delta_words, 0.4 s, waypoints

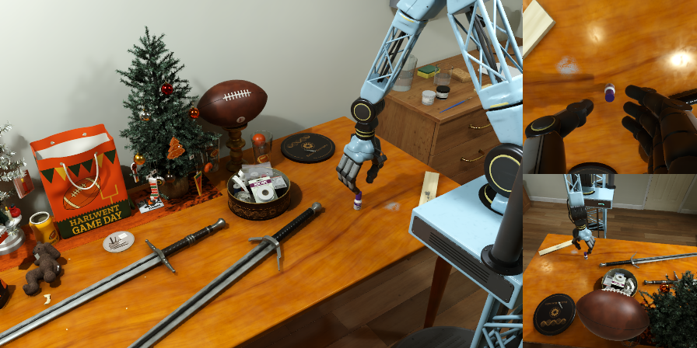R 302 943 1316, 0 100 0, -90 0 -44, 50, tips 0 -40 176, 30 33 178, 0 33 178, -30 33 178. Camera 1060, -2 57 82, 100 3 0

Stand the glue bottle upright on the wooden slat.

R down 81 near 1 tipaway 0 close 2t500503500i500501500m500501500r500501500
